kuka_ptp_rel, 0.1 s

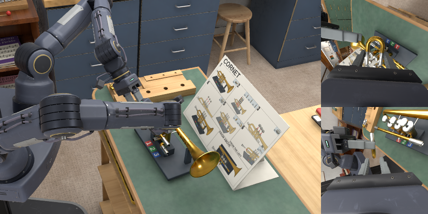R joints 4 46 25 77 10 78 141, 465 -2 226, -41 62 -67, 66 -30 -69, 30. L joints 46 52 85 127 -100 52 -49, 462 65 203, 57 -41 -71, -46 55 -69, 55. Torso joints 575. Base. Camera 541 -982 1130, -1 76 -65, 99 7 7

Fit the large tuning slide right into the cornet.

R: PTP_REL {A1 0.10, A2 -0.07, A3 -0.02, A4 0.00, A5 0.00, A6 0.10, A7 -0.08}
L: PTP_REL {A1 0.36, A2 -0.01, A3 0.07, A4 0.20, A5 -0.05, A6 -0.13, A7 -0.08}
L: GRIP(45.6)
